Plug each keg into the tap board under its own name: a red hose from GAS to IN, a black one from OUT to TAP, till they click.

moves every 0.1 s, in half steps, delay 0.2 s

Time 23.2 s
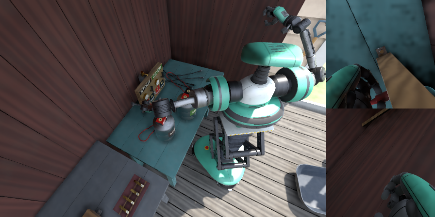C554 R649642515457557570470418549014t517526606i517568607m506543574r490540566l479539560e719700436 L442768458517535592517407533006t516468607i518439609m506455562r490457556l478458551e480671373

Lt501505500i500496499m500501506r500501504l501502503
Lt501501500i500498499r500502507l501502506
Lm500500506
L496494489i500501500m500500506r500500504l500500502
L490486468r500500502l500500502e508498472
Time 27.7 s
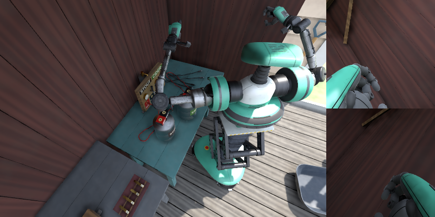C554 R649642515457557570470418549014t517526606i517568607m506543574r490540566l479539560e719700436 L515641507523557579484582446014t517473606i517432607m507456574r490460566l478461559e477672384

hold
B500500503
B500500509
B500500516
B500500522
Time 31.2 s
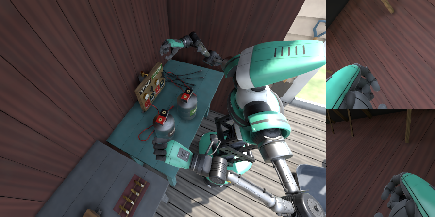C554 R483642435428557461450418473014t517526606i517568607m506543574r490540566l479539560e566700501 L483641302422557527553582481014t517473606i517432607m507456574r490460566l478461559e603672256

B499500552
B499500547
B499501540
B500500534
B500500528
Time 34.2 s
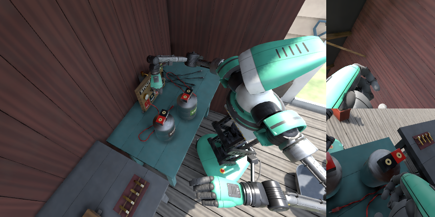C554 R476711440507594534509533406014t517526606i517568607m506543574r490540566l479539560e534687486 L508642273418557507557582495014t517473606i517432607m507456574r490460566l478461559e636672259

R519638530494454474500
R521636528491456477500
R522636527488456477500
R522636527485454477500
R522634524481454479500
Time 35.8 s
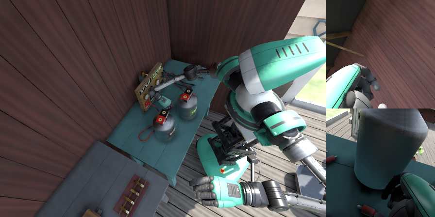C554 R486772452521594525577500436014t517526606i517568607m506543574r490540566l479539560e531706473 L508641273418557507557582494014t517473606i517432607m507456574r490460566l478461559e636672259

R505546504
R501536498
R500524497
R500510500
hold
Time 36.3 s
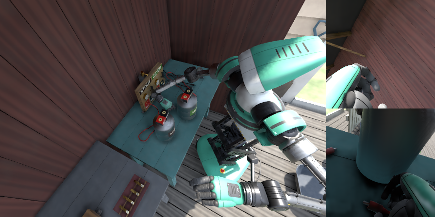C554 R488783453522595524575500433014t517526606i517568607m506543574r490540566l479539560e532710471 L508641273418557507557582494014t517473606i517432607m507456574r490460566l478461559e636672259

hold
hold
R500500500
R500502500
R500504500
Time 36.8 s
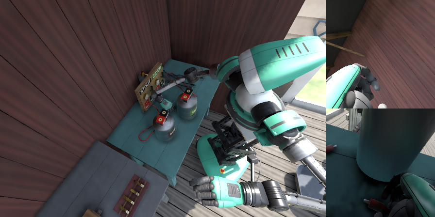C554 R488784454521595524575500433014t517526606i517568607m506543574r490540566l479539560e532710471 L508641273418557507557582494014t517473606i517432607m507456574r490460566l478461559e636672259

hold
R500502500t500503500i500497500
Rt501505500i501495500
hold
Ri500495500
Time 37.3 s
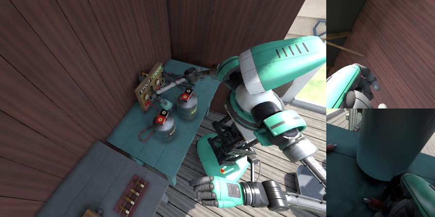C554 R488784453521595524575500433011t517528606i517566608m506543574r490540566l479539560e531710470 L508641273418557507557582494014t517473606i517432607m507456574r490460566l478461559e636672259

Ri500495500
Rt500501500i500495500
Rt500502500i501495500
Rt500503500i501495500
Rt500503498i501496498
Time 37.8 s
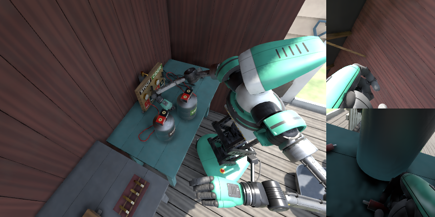C554 R488784453521595524575500433005t518532606i518559608m506543574r490540566l479539560e531710470 L508641273418557507557582495014t517473606i517432607m507456574r490460566l478461559e636672259

R500504500t501512494i502489493m500500498r500500498l500500498
Rt502520488i504482487m500500497r500500497l501500497
R500504500t502522486i504480485m500500497
R500506500t503524485i505478485m500500497r500500497l501501497
Rm500500497r500500497
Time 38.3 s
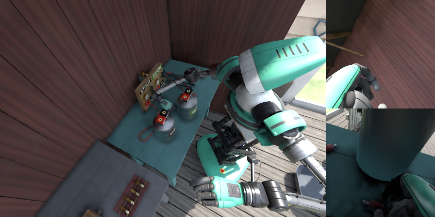C554 R488784453521595524575500433004t518532607i518559608m506543571r490540563l479539557e531710470 L508641273418557507557582495014t517473606i517432607m507456574r490460566l478461559e636672259

Rm500500497l500500498
Rt502524483i504479486m500500497r500500497l500500498
Rt502525482i504481488m500500497l500500498
Rt502520486i502490498m500500497r500501497l500501498
Ri501492501m500500497l500501498
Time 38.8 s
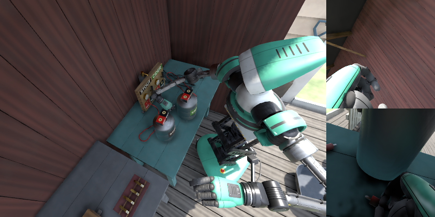C554 R488785453521595524575500433000t519537605i521546597m506543567r490540559l479540554e531711470 L508642273418557507557582495014t517473606i517432607m507456574r490460566l478461559e636672259

R500500500t499496501i497514510m500500506r500500505l500499504
Rt499491500i496520509
Rt498490499i496521508
Ri497518507l500500502
Ri497515506m500500502r500500502l500500502
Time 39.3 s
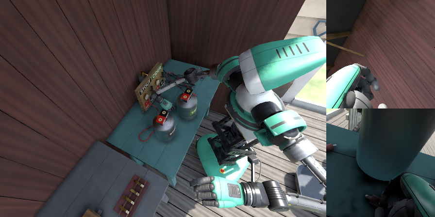C554 R488784453521595524575500433005t518530606i519558603m506543571r490540563l479539557e531710470 L508641273418557507556582495014t517473606i517432607m507456574r490460566l478461559e636672259

Rt500498500i497512506m500500502
R500506500i497511506m500500502r500500502l500500502
R500486500
R500464500i498508506
R500440500i499502503
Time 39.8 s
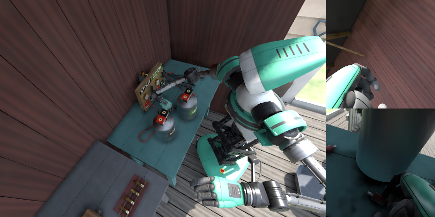C554 R488782453521595524575500434016t517526606i517572608m506543574r490540566l478539559e532710471 L508642273418557507557582495014t517473606i517432607m507456574r490460566l478461559e636672259

R500428500i501494498
R502450501i501492497
hold
R500498500501500498500
hold
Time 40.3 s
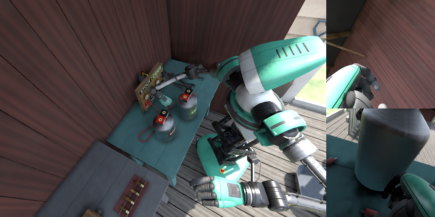C554 R488771453521595524575500434015t517526606i517569608m506543574r490540566l478539560e533706477 L508641273418557507557582495014t517473606i517432607m507456574r490460566l478461559e636672259

hold
R501522498500490500500
R503546497500482500500
R503556497500484500500
R498552499500494500500
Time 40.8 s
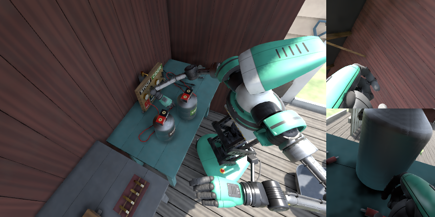C554 R488775453520595526579500438015t517526606i517568608m506543574r490540566l478539560e532708474 L508641273418557507557582494014t517473606i517432607m507456574r490460566l478461559e636672259

R500538500
R500526500
hold
R500504500
hold
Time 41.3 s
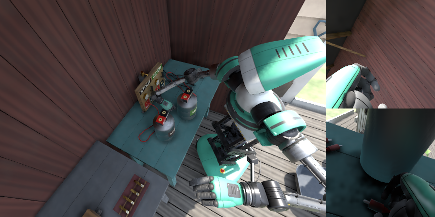C554 R488784453520595526580500440015t517526606i517568608m506543574r490540566l478539560e531711469 L508641273418557507557582494014t517473606i517432607m507456574r490460566l478461559e636672259

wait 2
R500502500
R500504500
R500504500
Rt500502500i501495500
hold
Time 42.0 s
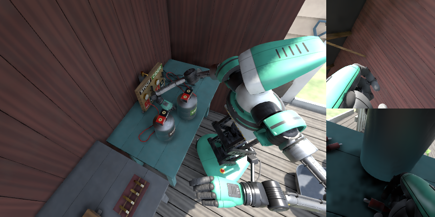C554 R488785453519595526580500440015t517526606i517568608m506543574r490540566l478539560e531711469 L508641273418557507557582495014t517473606i517432607m507456574r490460566l478461559e636672259

Ri501495500
Rt500503500i500495500
Ri500495500
Rt500503500i500495500
Rt501503500i501495500
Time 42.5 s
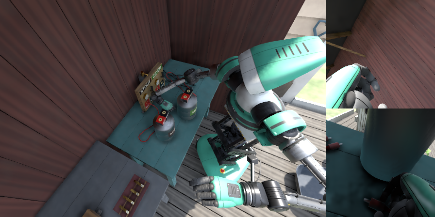C554 R488785453519595526580500440007t517530606i518561608m506543574r490540566l478539560e531711469 L508641273418557507557582495014t517473606i517432607m507456574r490460566l478461559e636672259

Rt501504500i501495500
R502502501t501504498i501495497
Rt501512493i502488491m500500497r500500498l501500498
R502504501t502520488i504481485r500500497
R500504500t502522486i505479484m500500497l501501497
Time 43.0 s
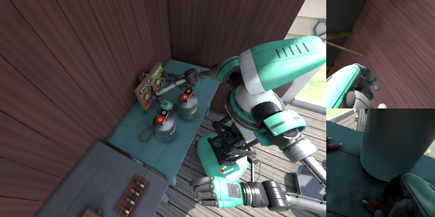C554 R488785453519595526580500440004t518532607i518559609m507543573r490540566l478539559e531711469 L508641273418557507557582495014t517473606i517432607m507456574r490460566l478461559e636672259

R500506500t502523486i505477484m500500497r500500497
Rt502523485m500500497r500500497l501500498
Rm500500497l500500498
Rm500500497r500500497l500500498
hold
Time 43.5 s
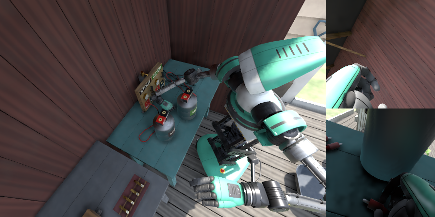C554 R487785453519595526580500440004t518532608i519559608m507544567r491540560l479540555e531711468 L508641273418557507557582495014t517473606i517432607m507456574r490460566l478461559e636672259

Rm500500497r500500497l500501498
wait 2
R500496500502500501500t502524483i505477483m500501498r499501499l500501498
R499488502506502505500
R487450510517508517500
R476412516525510529500i505477483r500501499
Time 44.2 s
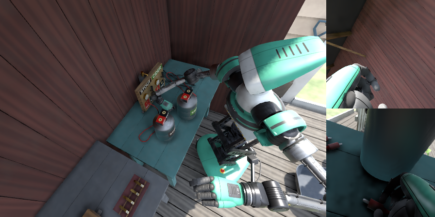C554 R487784453518594528580502440004t518532608i518558609m507544563r490541557l478541552e531711470 L508642273418557507557582495014t517473606i517432607m507456574r490460566l478461559e636672259

R464382514522508542500
R459376505510504550500
R458376490491498553500t501525481r500502499
R463382476479492553500
R470392464467488551500
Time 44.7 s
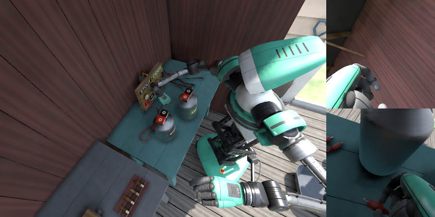C554 R478757455485592537569537438004t519532608i519558609m507545563r490542556l478542551e538699487 L508641273418557507557582494014t517473606i517432607m507456574r490460566l478461559e636672259

R475400455460488547500
R480412449454486542500e544454543
R486420443451486539500
R487426439448488540500
R491432434445488537500
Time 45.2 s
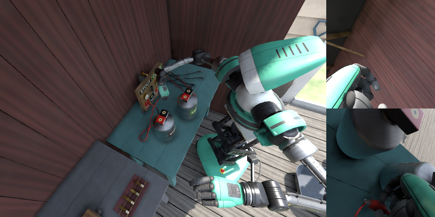C554 R470732442447585502560540430004t517532608i519558609m507545563r490543556l478542551e549688498 L508641273418557507557582494014t517473606i517432607m507456574r490460566l478461559e636672259

R492436430443488533500
R493440425441488531500
R495442420441490531500
R495444414440492530500t504524483i505476483
R497448405440492527500t504518489i504482489
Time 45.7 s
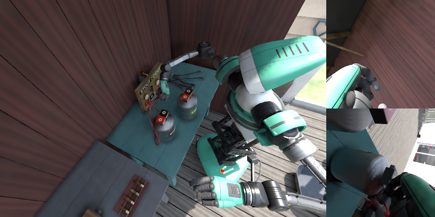C554 R468715422428557461558520421000t517540603i520551604m507545563r490543556l478542551e557681503 L508641273418557507557582494014t517473606i517432607m507456574r490460566l478461559e636672259

R498450401444494526500t500498503i499502503m500499511r500497510l501497509
R498468432464496517500t500502502i499501502
Rt501500501i500500501
Rt502510494i502490494m500500501r500500501l500501500
Rt503517488i504483488m500500497r500500497l501500497
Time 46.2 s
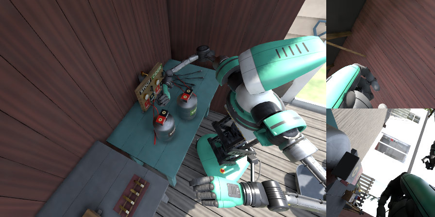C554 R468703403423527443560501420000t517540606i519552608m507543573r490540565l479539559e555688501 L508642273418557507557582495014t517473606i517432607m507456574r490460566l478461559e636672259

R500498500t502513492i502488492l501500497
Rt501508496i501493496m500500497r500500497l501500497
Rt501503498i501498498m500500497r500500497
Rt501500499i499500500m500500497l500500498
R500498506503500500500t500500499i499501500l500500498
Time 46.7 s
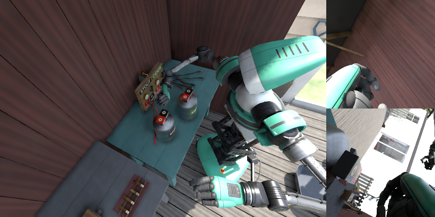C554 R468703403423527443560501420000t517540606i521550607m507543569r490540561l479539556e555688501 L508641273418557507557582495014t517473606i517432607m507456574r490460566l478461559e636672259

R502492523511498502500t500495501i499505501m500500501r500500501l500500501
R500496543523496504500t500489501i499514501r500501504l500500503
R500522568540496505500t500487500i498517500m499500506r500500504
R499552584556496506500t500489500i498513500m499500506
R500572592563496504500t500495500i499506500r500500502l500500502
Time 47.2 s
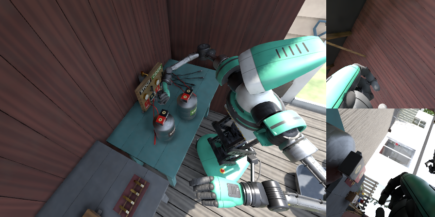C554 R468705411423534446561515422008t517530606i519563608m507543570r491540563l479539557e557682503 L508641273418557507557582495014t517473606i517432607m507456574r490460566l478461559e636672259

R499580591563498504500
R500586589561500502500r499500502l500500502
R498588585561504502500i500499500
R497592584561506502500t500501500
R495594583560506504500
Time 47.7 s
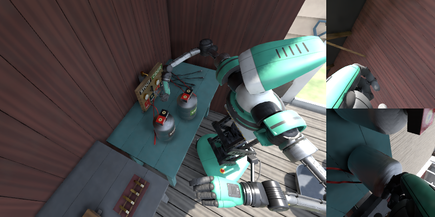C554 R467726435422554469561555442015t517525606i518569608m506543574r490540566l479539559e560677505 L508641273418557507557582495014t517473606i517432607m507456574r490460566l478461559e636672259

R495596580561508505500
R492596577560510507500
R486598572559512508500
R478594566553512509500
R471580546540510508500
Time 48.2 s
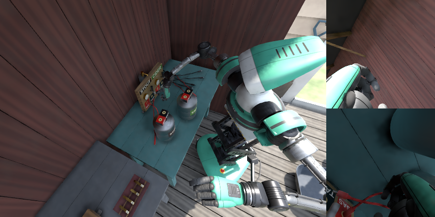C554 R465750457418557504554580474014t517526606i518568608m506543574r490540566l479539560e557685503 L508641273418557507557582494014t517473606i517432607m507456574r490460566l478461559e636672259

R470560529525506505500
R481532513
hold
R500500497500500500500
hold
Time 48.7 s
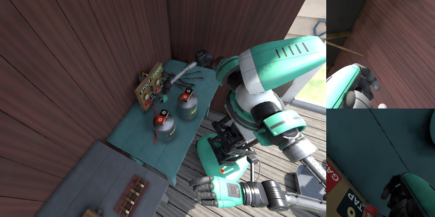C554 R459762465416551519550586489014t517526606i518568608m506543574r490540566l479539560e553695499 L508641273418557507557582494014t517473606i517432607m507456574r490460566l478461559e636672259

hold
R503504497496506499500t499496500i499504500
R501508493493512499500t499493501i499507500
R490514494t499494500
R474518496
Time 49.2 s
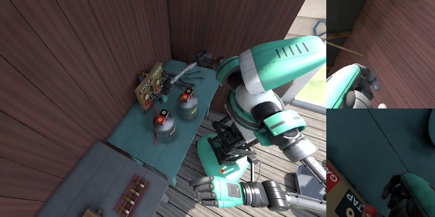C554 R459763464417552521550585485019t517523607i517571608m506543574r490540566l479539560e553697498 L508641273418557507557582494014t517473606i517432607m507456574r490460566l478461559e636672259

R464522498
R462522499t500499500
R462520499
R466520500
R477512499
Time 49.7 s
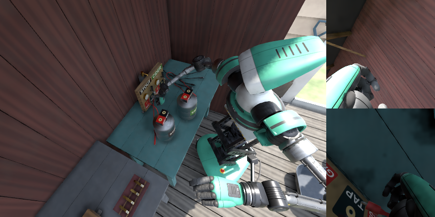C554 R451769464418552522550585484025t516519607i517575608m506543574r490540566l479539560e548704492 L508641273418557507557582494014t517473606i517432607m507456574r490460566l478461559e636672259

hold
hold
hold
hold
R499502502494496500500t500502500i500497500
R496504502490490502500t500504500i500495500
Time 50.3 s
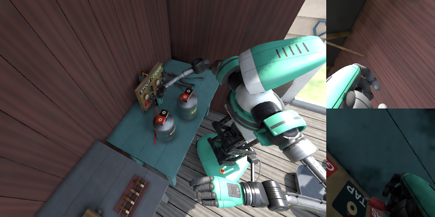C554 R448770464418552522550585484025t516519607i517575608m506543574r490540566l479539560e547706490 L508641273418557507557582494014t517473606i517432607m507456574r490460566l478461559e636672259

Ri500495500
R499500502496496502500i501495500
Ri501495500
Rt501503500i501495500
Rt501503500i501495500
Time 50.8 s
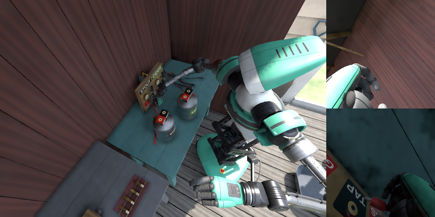C554 R447771464416552515549585482017t516523607i517568608m506543574r490540566l479539560e548705491 L508641273418557507557582494014t517473606i517432607m507456574r490460566l478461559e636672259

Rt500504500i500495500
R500500500t500504500i500495500
Rt500504500i500495500
Rt501504500i501495500
Rt501503500i501495500
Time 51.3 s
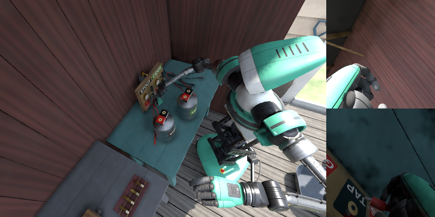C554 R447771464416552515549585482008t517529607i518561608m506543574r490540566l479539560e548705491 L508641273418557507557582494014t517473606i517432607m507456574r490460566l478461559e636672259

Rt500500499i500499499
Rt500507496i501492495m500500498r500500499l500500499
Rt502516491i503485489m500500497r500500497l501500497
Rt503522488i505480486
Ri504481487m500500497r500500497
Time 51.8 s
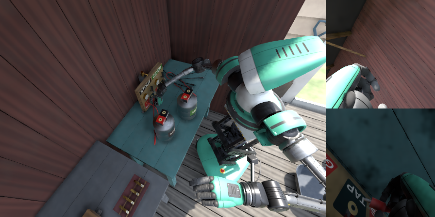C554 R447771464416552515549585482003t518532605i518558607m506543573r490540565l478539559e548705491 L508641273418557507557582494014t517473606i517432607m507456574r490460566l478461559e636672259

Rt502520489i504479487m500500497r500500497l501501497
Rm500500497
Rm500500497r500500497
R503498497t503521488i505477484m500500497r500501497l500500498
R515492486t503521487i505476483m501500497l500500498
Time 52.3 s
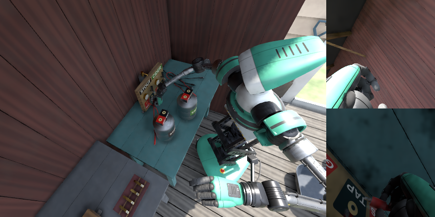C554 R447771464416552515549585482002t518534605i519558608m506543568r490540561l479540555e548705491 L508641273418557507557582494014t517473606i517432607m507456574r490460566l478461559e636672259

R528482474m501500497r500501497l500500498
R540452453t503522486m500500497l500501498
R545422438496498502500m500501498r500501498
R546402431482494506500
R540398432465488510500
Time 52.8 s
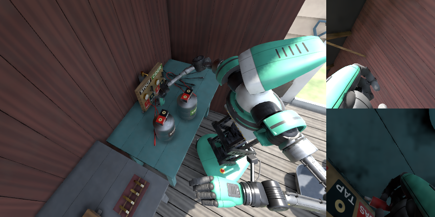C554 R455762455416552514549585481002t518534606i518558608m506544564r490541557l478541552e550701494 L508641273418557507557582494014t517473606i517432607m507456574r490460566l478461559e636672259

R533396434454484511500i506476482m500501499r500502499l500501499
R529396433447484510500
R523398430442484506500
R520400428441482502500
R517402425440484499500
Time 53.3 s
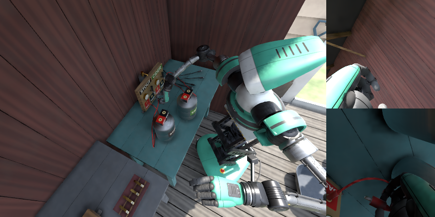C554 R464736437412546486547576455002t518534606i518558608m507545563r490543556l478542551e558684503 L508641274418557507557582494014t517473606i517432607m507456574r490460566l478461559e636672259

R513406424440486496500
R511410420438488492500
R508412414437490491500
R507416409437494488500e479540487
R504422403439496485500e470556480
